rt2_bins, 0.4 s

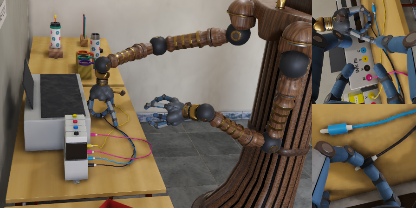R 791 -284 6, 0 1 -100, 94 33 0, 9, tips 0 -14 163, 141 0 162, 0 14 163, -133 0 167. L 593 -64 124, 63 -73 -28, -66 -31 -68, 65, tips 0 43 179, 43 0 179, 0 -42 179, -42 0 179. Base. Camera 1213 1594 959, -33 -85 -41, -94 32 9

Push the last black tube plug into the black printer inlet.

0 116 141 155 127 128 142 255 128 128 128 120 128 133 128 128 128 136 128 132 128 128 128 128 128 128 169 128 128 128 128 128 128 128 128 128 128 128 128 128 128 128
